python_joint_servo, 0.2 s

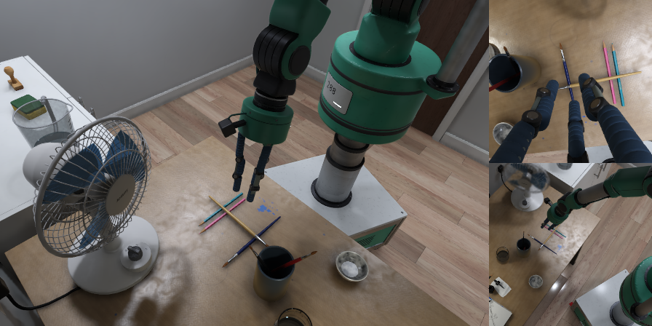R joints -28 13 33 102 12 16 144, 625 330 948, 22 18 -96, 79 -62 7, 34. Torso joints 166. Camera 839 744 1492, -31 -64 -71, -93 37 7
arm.servo_j([-0.481, 0.233, 0.570, 1.788, 0.212, 0.274, 2.512])
arm.gripper.move(0.034)
torso.move(0.166)

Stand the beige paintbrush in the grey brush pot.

arm.servo_j([-0.487, 0.291, 0.596, 1.796, 0.131, 0.203, 2.585])
